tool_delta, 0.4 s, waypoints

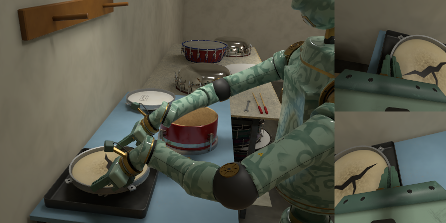R -156 570 1037, -77 63 9, 12 0 99, 5. L -195 569 786, -77 63 12, 16 0 99, 5. Base. Camera 649, 1 39 92, 100 -2 0

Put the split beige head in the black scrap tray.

R502496508499500500495 L503498508499501499495 B500500500
